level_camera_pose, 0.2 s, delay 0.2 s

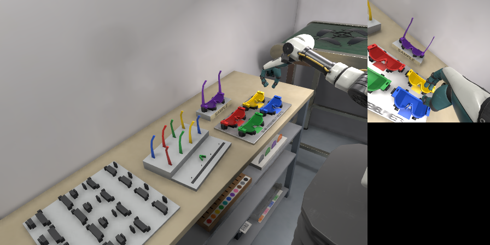R 345 559 1072, 0 100 0, -75 0 67, 20, tips 15 30 124, 24 64 125, 7 65 125, -10 40 66, -22 39 59. Base. Camera 697, -5 56 82, 100 9 0
R586640518500600500425500567020t500500500i500500500m500500500r500500500l500500500 B500500500

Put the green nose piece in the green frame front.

R566632502500600500427500568020
